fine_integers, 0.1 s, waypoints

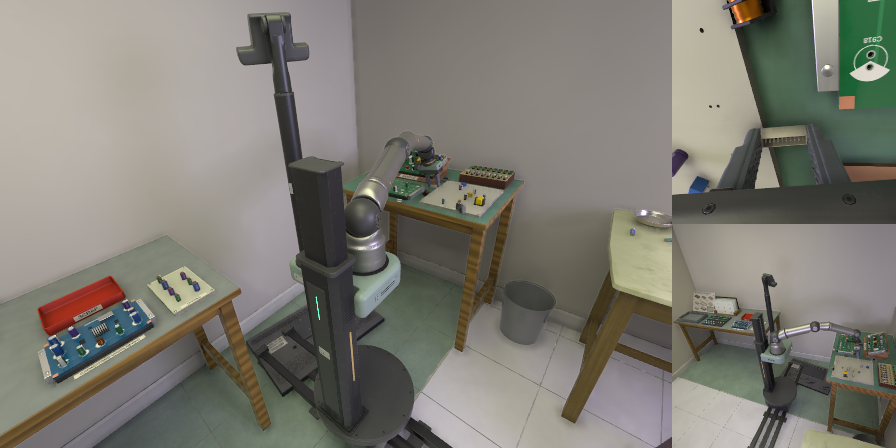R 793 115 14, 21 -19 -96, 8 98 -18, 39. Base. Camera -602 -510 607, 63 61 -47, 66 -75 -8
79316,11484,1435,836,29042,-2798,3880,0,0,0

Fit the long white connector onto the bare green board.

79311,11468,1507,831,28962,-2843,2880,-1,-12,1
